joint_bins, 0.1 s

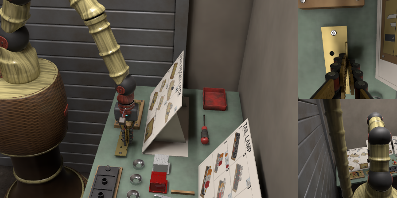R joints 21 22 43 92 0 23 -107, 505 -183 37, 0 -1 -100, 100 -6 0, 4. Torso joints 263. Base. Camera 646 -1299 1078, -4 80 -59, 100 5 0

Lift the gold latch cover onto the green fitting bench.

128 129 128 128 128 127 128 0 128 128 128 128
